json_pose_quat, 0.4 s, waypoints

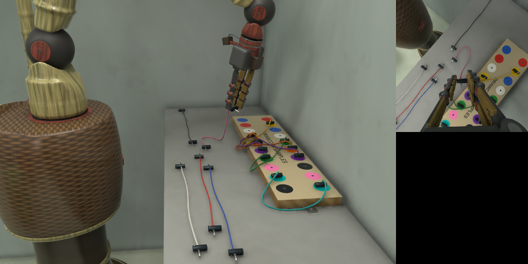R 530 -169 171, -11 24 -96, 90 43 0, 28. Base. Camera 56 -1056 475, 35 86 -37, 93 -37 0
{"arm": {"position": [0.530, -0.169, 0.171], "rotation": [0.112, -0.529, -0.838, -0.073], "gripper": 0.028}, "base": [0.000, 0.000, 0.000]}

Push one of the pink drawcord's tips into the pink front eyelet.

{"arm": {"position": [0.547, -0.292, 0.134], "rotation": [0.210, -0.731, -0.596, -0.259], "gripper": 0.026}}
